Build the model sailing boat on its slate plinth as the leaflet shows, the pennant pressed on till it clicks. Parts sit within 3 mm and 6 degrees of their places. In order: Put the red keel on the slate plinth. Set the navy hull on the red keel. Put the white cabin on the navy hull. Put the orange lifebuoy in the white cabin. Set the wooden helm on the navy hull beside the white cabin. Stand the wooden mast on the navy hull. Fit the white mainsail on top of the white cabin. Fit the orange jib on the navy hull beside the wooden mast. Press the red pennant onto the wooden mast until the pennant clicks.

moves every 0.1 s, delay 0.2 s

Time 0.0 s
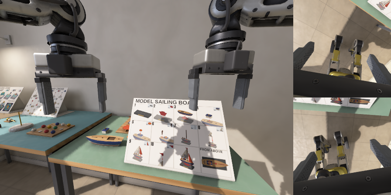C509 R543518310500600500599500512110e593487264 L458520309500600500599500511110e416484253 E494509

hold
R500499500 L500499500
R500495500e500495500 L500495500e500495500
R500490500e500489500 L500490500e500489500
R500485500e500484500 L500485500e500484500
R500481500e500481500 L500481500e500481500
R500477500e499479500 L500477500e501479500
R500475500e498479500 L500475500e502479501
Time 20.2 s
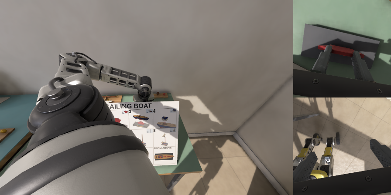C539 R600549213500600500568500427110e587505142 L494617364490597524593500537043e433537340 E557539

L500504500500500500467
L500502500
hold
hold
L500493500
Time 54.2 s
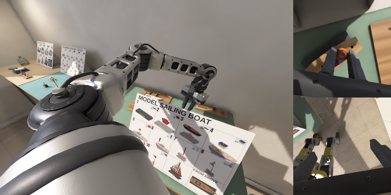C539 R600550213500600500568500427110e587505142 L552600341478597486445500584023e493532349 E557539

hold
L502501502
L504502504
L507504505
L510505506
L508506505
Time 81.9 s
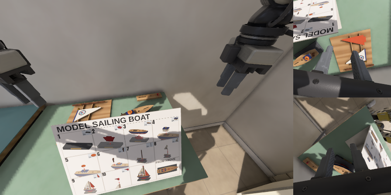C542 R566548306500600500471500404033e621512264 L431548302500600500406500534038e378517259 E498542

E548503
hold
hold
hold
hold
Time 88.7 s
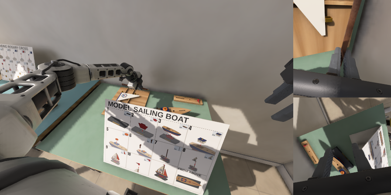C544 R576549291513598513468516407040e621506231 L493611390537587532535455582008e428545321 E519544

R460504537515473493500e483493529 L529457459488522488500
R459503538515473495500e484498527 L528457459487522489500
R458503538516473497500e486502524 L528457459486522490500
R457503538516473498500 L527458459486521491500
R456502537516472499500 L524461463487519493500
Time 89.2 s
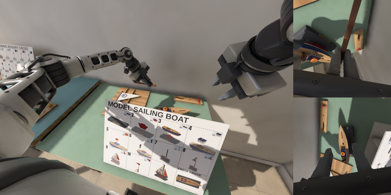C544 R554551311511589545520542412040e611500249 L509588368561579494558462572008e424541320 E519544

R456502536516473501500 L519467469488516495500
R459503535515475503500 L513477478492512496500
R463504533514478503500e493516516 L508487487495507498500
R473508528510485503500 L503494494497503499500
R484511521505492502500 L501498499
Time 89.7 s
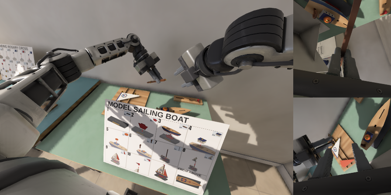C544 R530553331482572567556563447040e605507262 L519571351561568460574468559008e433539323 E519544

R493510515
R498507509
R500503504
R500501501
hold
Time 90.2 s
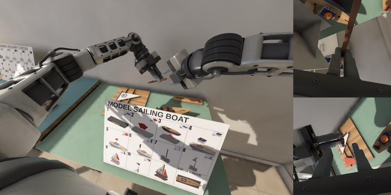C544 R523557339473567569560568457040e601512268 L519570351561567458575469559008e434539323 E519544

hold
R500502502
R498505506
R496510510
R495513513500499501500
R496512512
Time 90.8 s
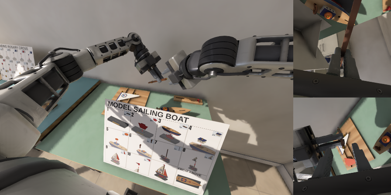C544 R522559341473567569560568457040e600513269 L519570351561567458575469559008e434539323 E519544

R496510511
R497507508
R498504504
hold
hold
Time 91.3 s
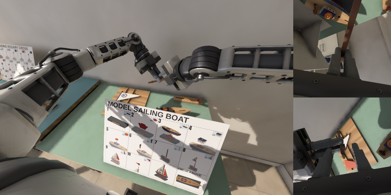C544 R520565347472567569560568458040e597517273 L519570351561567458574469559008e434539323 E519544

R500500500500499500460
hold
hold
R501501500500501500500
hold
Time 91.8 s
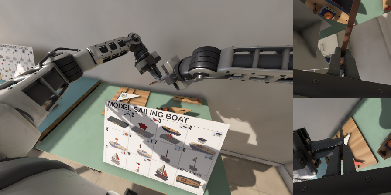C544 R520565347471566569560569459006e597517273 L519570351561567458575469559008e434539323 E519544

hold
L499500500501499500522
hold
L500500500
hold
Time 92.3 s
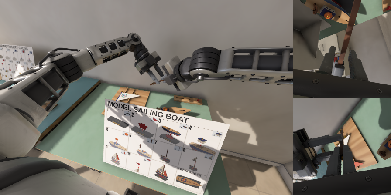C544 R520565347472566569559569458005e597518273 L519570350561567459574468559030e434539323 E519544

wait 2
L499499501
L495495503
L490490507500500501540
R502498499497502499500 L480492514501496503540
R504495498494505498500 L472499520503491506540
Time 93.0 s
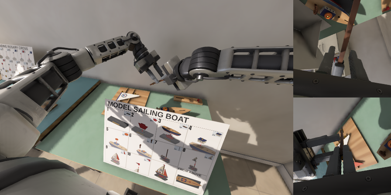C544 R520565347472566569559569458005e597518273 L518568352561568459574468559030e433539323 E519544

R507489497489510496500 L464517524506484511524
R511484495484514495500 L460534527507478516500
R513479492480518495500 L457542528506475519500
R515477490476520496500 L456542528505475520500e482495493
R515476489475521498500 L455542528504475520500
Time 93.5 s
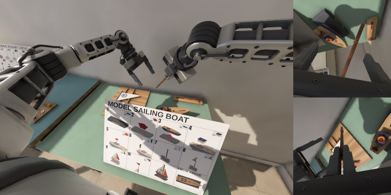C544 R524559345488581558554554435005e593511274 L500577364554582482561476576094e424536320 E519544

R516478487475521500500 L455541527502475521500
R519486485475521502500 L455541525499474521500
R521493484476520504500 L456540524497475520500
R518498487482516504500 L460537521496477518500
R512500492488510503500 L466531517496480515500
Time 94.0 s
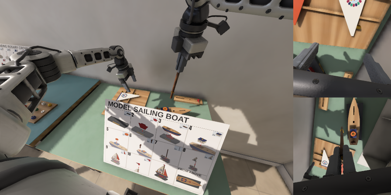C544 R534549338503599515521514403005e581503277 L475600379522598503524491597094e420536319 E519544

R506500496494505501500 L475521511497486511500
R502500498 L485513507498492506500
L494506503499497503500
hold
L500500500500500500500
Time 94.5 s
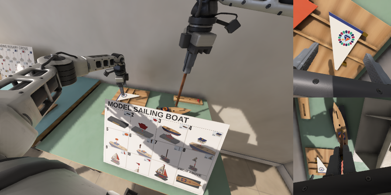C544 R538548335500600499507499400005e581505278 L461612386500600500498500600094e430541322 E519544

hold
R500501501
R501505500
R501510500
R502516500
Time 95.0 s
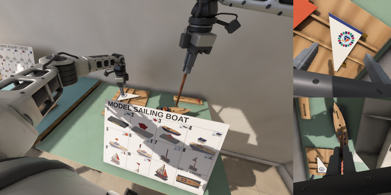C544 R538549335500600500507500400005e581505278 L460612386500600500498500600094e431541322 E519544

R503520499
R502518500
R501513500
hold
R500501500
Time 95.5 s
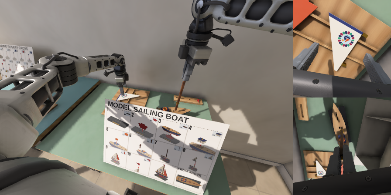C544 R539557335500600500508500400005e583508278 L460612386500600500498500600094e431541322 E519544

R500500500
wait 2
R500502503500500501500
R499505506
R499507507500500501500
R499507506
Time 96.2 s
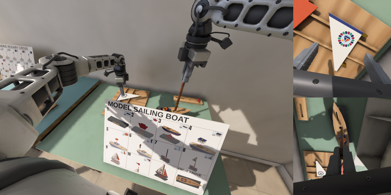C544 R539559336499600500507500400005e584509278 L461612386500600500498500600094e431541322 E519544

R500507503
R500506501
R500505500
R500504500
hold
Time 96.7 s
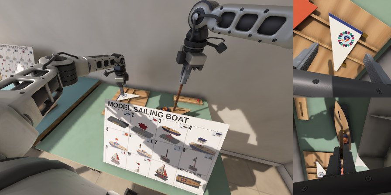C544 R539563338499600500508500400005e582512280 L461612386500600500498500600094e431541322 E519544

R500501500
hold
hold
hold
hold
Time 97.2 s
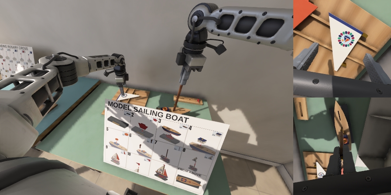C544 R539564338499600500507500400005e582512280 L461612386500600500498500600094e431541322 E519544

hold
hold
hold
hold
hold
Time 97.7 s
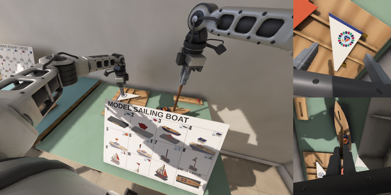C544 R539564338499600500507500400005e582512280 L461612386500600500498500600094e431541322 E519544

hold
hold
hold
hold
hold
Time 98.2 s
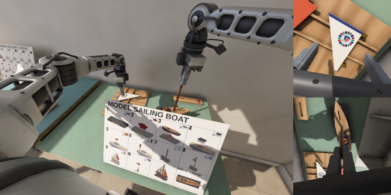C544 R539564338499600500507500400005e582512280 L461612386500600500498500600094e431541322 E519544

R500503500 L501504500
R500506500 L502508500
R501508500 L503515501
R501508500 L503520501
R500506500 L503522501
R500503500 L501522501
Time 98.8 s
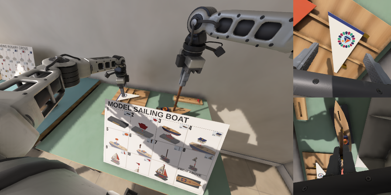C544 R539566337499600500508500400005e583513280 L461616386500600500498500600094e433543322 E519544

R500502500 L501521500
R500502500500500500513 L500519500
L500513500
L500508500
L500503500
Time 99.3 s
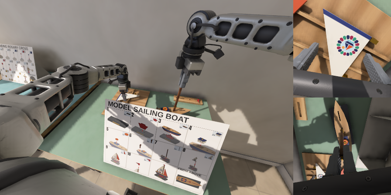C544 R539568337499600500508500400018e583514280 L462628386500600500498500600094e439550322 E519544

R500499500 L500501500500500500460
R500495500 L500500500500500500460
R500489500 L500500500500500500460
R499481500e497488497 L500500500500500500460
R499476500 L500500500500500500490
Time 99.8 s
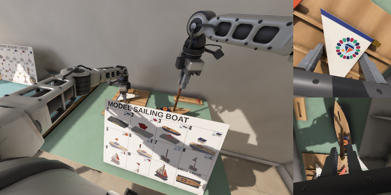C544 R539567337499600500507500400018e583514280 L462630386500600500498500600068e439551322 E519544

R500480500 L500500500500500500490
R500487500 L500500500500500500490
R500493500
hold
hold
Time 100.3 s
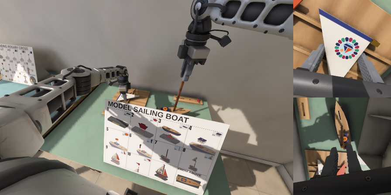C544 R539557337499600500507500400018e581509279 L462630386500600500498500600068e439551322 E519544

hold
hold
hold
hold
hold
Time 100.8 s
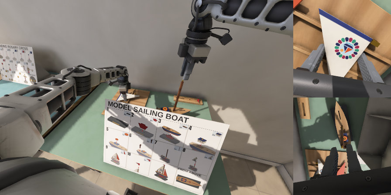C544 R539556337499600500507500400018e581508279 L462630386500600500498500600068e439551322 E519544

R498499500499503501521 L500493499
R497497501497507502500 L502485498500500498500
R494494501494511503500 L508473492501500493500
R492492502492515503500 L515464485502499489500
R489490503491520505500 L519457480503498486500
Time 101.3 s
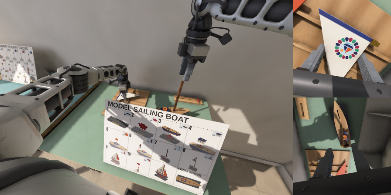C544 R538556338497600498502498400039e580508279 L462627386501600500498500600068e436549322 E519544

R486488503490525508500 L522452477503498483500
R485486504489527510500 L524448476503498481500e461480484
R484485505489528511500 L524447475503498481500
R483485506491529512500 L524447475504499482500
R483485507493529514500 L524446476504499482500
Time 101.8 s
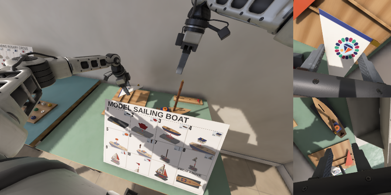C544 R532550339481597484465478409039e570510283 L473603375528596507494495600068e413538315 E519544

R484485508494528515500 L524446476504498482500
R484484509495528515500 L523447476504498482500
R484484510497528515500 L521451477504499483500
R484484511499529515500 L518456480504499485500
R485485511500528515500 L514467485502499488500
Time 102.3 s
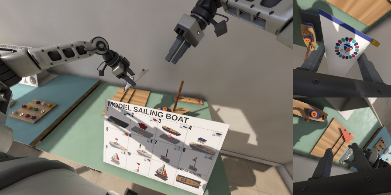C544 R522541343448585490433453443039e574512283 L486574361558580516488489599068e399533305 E519544

R485487511502526514500e527498487 L509479491501500492500
R485494510502520511500e517498492 L505489495501500496500
R484503508501511507500e505501498
R486508507501505503500e497504503
R489508505
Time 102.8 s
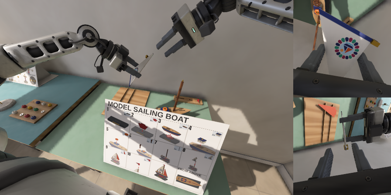C544 R514534349431569521428434477039e588512277 L492558354572567520484488598068e395532301 E519544

R494505502
hold
hold
hold
R497503501
